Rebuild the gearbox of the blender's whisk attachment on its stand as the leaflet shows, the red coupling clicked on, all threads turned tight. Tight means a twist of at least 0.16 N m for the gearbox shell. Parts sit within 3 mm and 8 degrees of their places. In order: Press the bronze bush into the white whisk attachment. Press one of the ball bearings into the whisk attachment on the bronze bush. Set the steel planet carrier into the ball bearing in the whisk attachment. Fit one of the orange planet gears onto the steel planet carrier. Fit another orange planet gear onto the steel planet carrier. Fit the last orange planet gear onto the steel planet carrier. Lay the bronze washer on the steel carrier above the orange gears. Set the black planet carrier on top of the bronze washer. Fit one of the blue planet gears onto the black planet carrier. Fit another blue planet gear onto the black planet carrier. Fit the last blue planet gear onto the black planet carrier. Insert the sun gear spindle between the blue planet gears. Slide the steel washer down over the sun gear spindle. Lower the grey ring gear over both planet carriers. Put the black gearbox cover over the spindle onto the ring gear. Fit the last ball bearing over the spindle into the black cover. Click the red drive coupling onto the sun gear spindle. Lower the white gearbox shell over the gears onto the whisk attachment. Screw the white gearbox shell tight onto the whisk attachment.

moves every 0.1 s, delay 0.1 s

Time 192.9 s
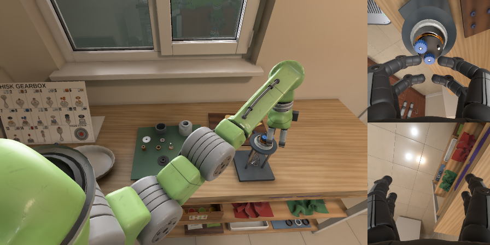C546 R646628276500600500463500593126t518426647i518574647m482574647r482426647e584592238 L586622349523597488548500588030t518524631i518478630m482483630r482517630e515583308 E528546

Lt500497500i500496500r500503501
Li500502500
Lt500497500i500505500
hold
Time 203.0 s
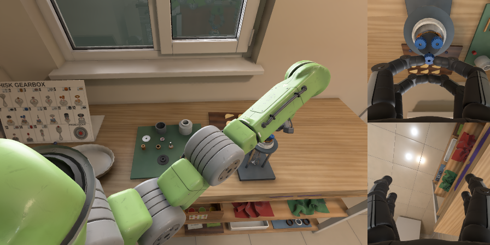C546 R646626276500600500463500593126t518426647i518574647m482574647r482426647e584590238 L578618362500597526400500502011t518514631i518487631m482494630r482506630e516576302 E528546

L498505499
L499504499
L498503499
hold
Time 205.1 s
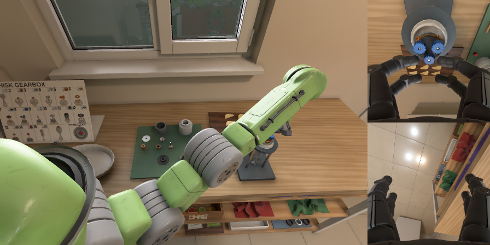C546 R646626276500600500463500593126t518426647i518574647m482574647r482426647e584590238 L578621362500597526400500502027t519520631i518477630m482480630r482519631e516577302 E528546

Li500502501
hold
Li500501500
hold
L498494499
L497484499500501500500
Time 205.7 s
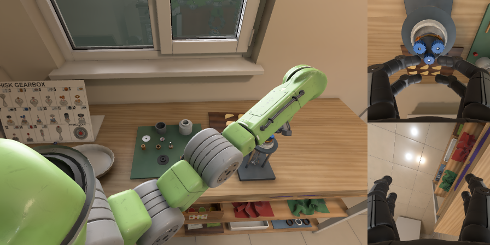C546 R646626276500600500463500593126t518426647i518574647m482574647r482426647e584590238 L578620362500597526400500502025t519520631i518480631m482480630r482520631e516577302 E528546

L488480501500503500500
L473483505500506500500
L460494508500507500500
L452508509500508500500
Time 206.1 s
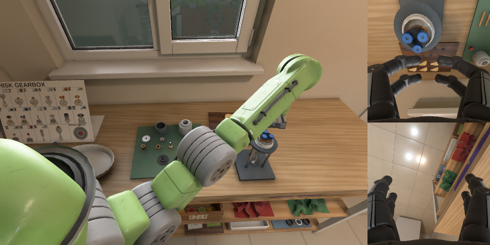C546 R646627276500600500463500593126t518426647i518574647m482574647r482426647e584590238 L568613364502596526400500510024t519520631i518480631m482480630r482520631e509577301 E528546

L450519510499508500500
L451523510499508500500
L452524509500508500500
L452525509500508501500
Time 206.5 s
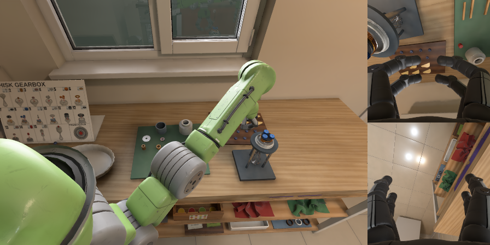C546 R647626276500600500463500593126t518426647i518574647m482574647r482426647e585590238 L547623368506596525403501522024t519520631i518480631m482480630r482520631e494588298 E528546

L453525509500508501500
L453524509500508500500
L452524509500508500500
L453525509500508501500
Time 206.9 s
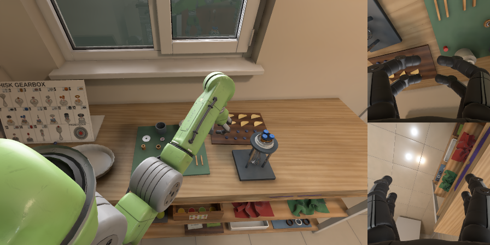C546 R647626276500600500463500593126t518426647i518574647m482574647r482426647e585590238 L527634373510596524406501534024t519520631i518480631m482480630r482520631e482598295 E528546

L453525509500508501500
L453525508500508500500
L454525508500508500500
L453525509500508501500
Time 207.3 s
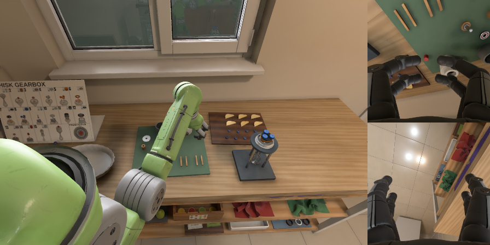C546 R647626276500600500463500593126t518426647i518574647m482574647r482426647e585590238 L507645377512597523411501546024t519520631i518480631m482480630r482520631e473605293 E528546

L457524508500507501500
L462523506500505500500
L472520505
L484517503
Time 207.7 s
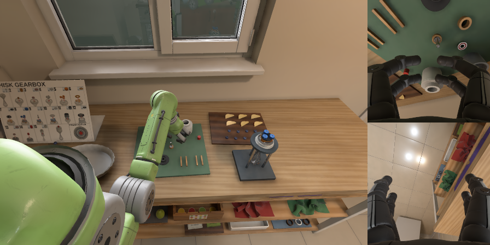C546 R647626276500600500463500593126t518426647i518574647m482574647r482426647e585590238 L492654380514597521415501553024t519520631i518480631m482480630r482520631e469609292 E528546

L493511501501500501500
L498504499
hold
hold
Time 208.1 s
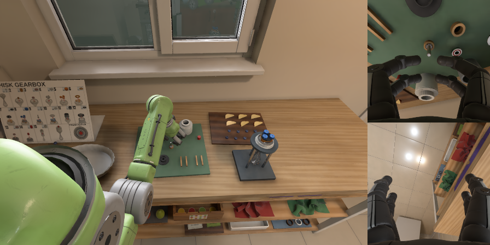C546 R647626276500600500463500593126t518426647i518574647m482574647r482426647e585590238 L489658381514597522415500553024t519520631i518480631m482480630r482520631e468611292 E528546

hold
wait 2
L501500499
hold
hold
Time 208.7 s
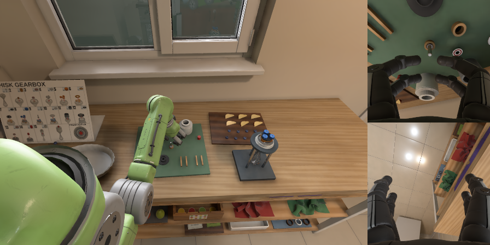C546 R647626276500600500463500593126t518426647i518574647m482574647r482426647e585590238 L490658381514597522415500553024t519520631i518480631m482480630r482520631e468611292 E528546

hold
L499502499t500499499i500502499m500502499r500498499
L499505499t500497498i500505498m500505498r500495498
L499507499t500499500i500501500m500501500r500499500
L499507499t500498499i500503499m500503499r500497499
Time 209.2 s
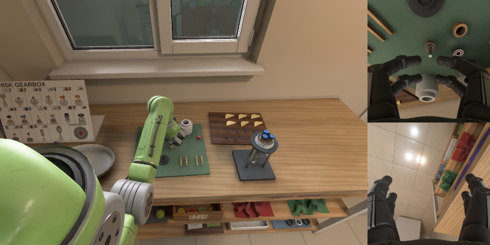C546 R647626276500600500463500593126t518426647i518574647m482574647r482426647e585590238 L490660381514597522415500553020t519518630i518483629m482483629r482517629e468612292 E528546

L499506499t500501501i500500501m500500501r500500501
L499505500t500500501i500499501m500499501r500501501
L499504500
L499503499
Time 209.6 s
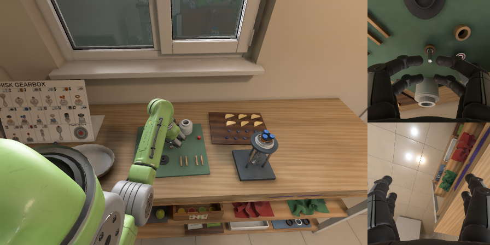C546 R647626276500600500463500593126t518426647i518574647m482574647r482426647e585590238 L489663381514597522415500553020t519519630i518483630m482483630r482517630e468613291 E528546

hold
hold
hold
Lt500494500i500505500m500505500r500495500
hold
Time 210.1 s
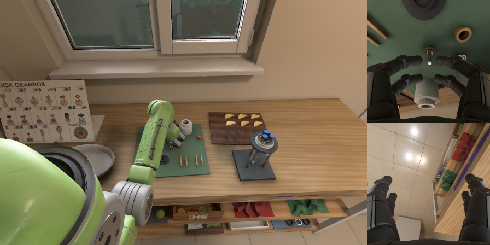C546 R647626276500600500463500593126t518426647i518574647m482574647r482426647e585590238 L489664381514597522415500553018t519517631i518483630m482483630r482517631e468613291 E528546

Li500505500m500505500r500495500
Lt500497500i500505500m500505500r500495500
Lt500497500i500505500m500505500r500495500
Lt500497500i500505500m500505500r500495500
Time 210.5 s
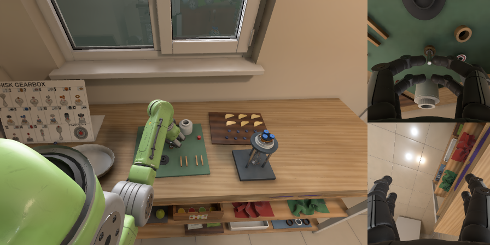C546 R647626276500600500463500593126t518426647i518574647m482574647r482426647e585590238 L489664381514597522415500553007t519512631i518488631m482489631r482511631e468613291 E528546

Lt500499500i500502500m500505500r500495500
Lt500501499i500499500m500505500r500495500
Lt500498498i500503498m500502498r500498498
Lt500496497i500507496m500504496r500496496
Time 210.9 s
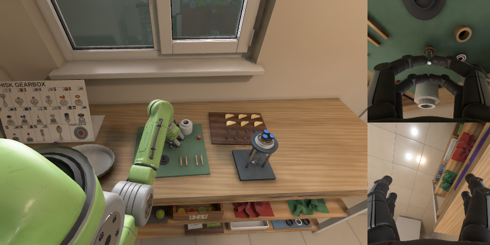C546 R647626276500600500463500593126t518426647i518574647m482574647r482426647e585590238 L489664381514597522415500553006t519511631i518489631m482493631r482507631e468613291 E528546

Lt500494497i500509495m500506495r500493495
Lr500494496
Li500508496m500506497r500494497
hold
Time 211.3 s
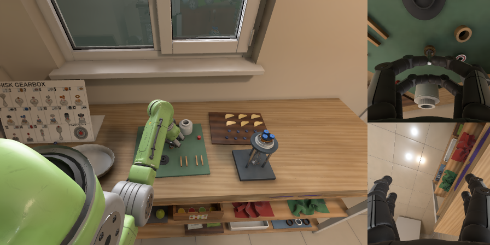C546 R647626276500600500463500593126t518426647i518574647m482574647r482426647e585590238 L489664381514597522415500553003t519510630i518491630m482494629r482506629e468613291 E528546

hold
L499493499
L501486499
L510480496500502500500
L521475494500505500500
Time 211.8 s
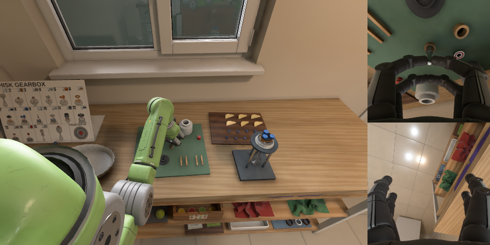C546 R647626276500600500463500593126t518426647i518574647m482574647r482426647e585590238 L490660380514597522415500553003t519510630i518491630m482494629r482506629e468612291 E528546

L532473491500508500500
L540473489500510500500
L542474488500510500500
L542474488499510499500
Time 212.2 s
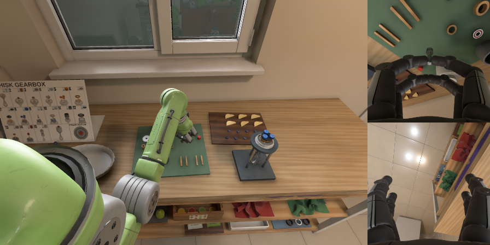C546 R647626276500600500463500593126t518426647i518574647m482574647r482426647e585590238 L505648376516597521423499563003t519510630i518491630m482494629r482506629e472607292 E528546

L541474488499511499500
L541473488500511500500
L541473488500510500500
L541473488500510499500
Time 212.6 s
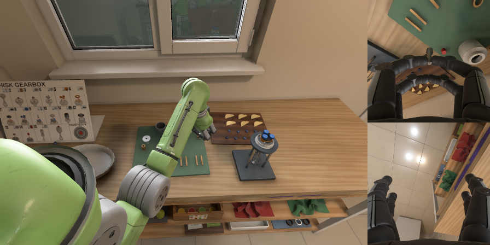C546 R647626276500600500463500593126t518426647i518574647m482574647r482426647e585590238 L524637371519597518434499575003t519510630i518491630m482494629r482506629e478601294 E528546

L541473487499511499500
L542473487499511500500
L542474488500510500500
L541474488500510499500
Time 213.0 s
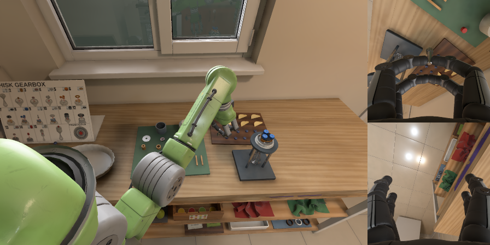C546 R647626276500600500463500593126t518426647i518574647m482574647r482426647e585590238 L546624365521597513448500585003t519510630i518491630m482494629r482506629e489591299 E528546

L541474487500511499500
L542474487500511499500
L543477487500510499500
L543480487500510499500
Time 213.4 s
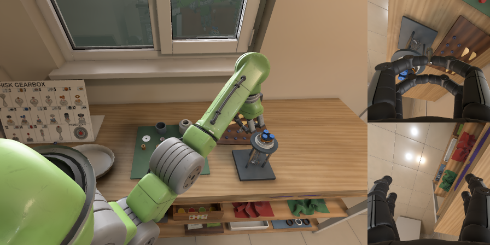C546 R647626276500600500463500593126t518426647i518574647m482574647r482426647e585590238 L565613359523597509462500593003t519510630i518491630m482494629r482506629e500582302 E528546

L540486488500507499500
L535491490501504499500
L526497493
L515500495
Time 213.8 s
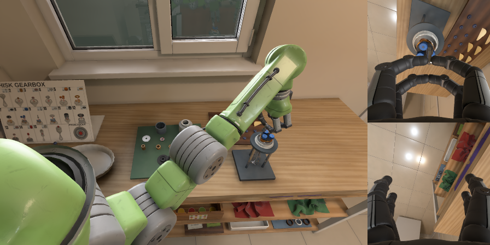C546 R646627276500600500463500593126t518426647i518574647m482574647r482426647e584590238 L580609355524597508470500595003t519510630i518491630m482494629r482506629e510576303 E528546

L506501497500500499500
hold
hold
hold
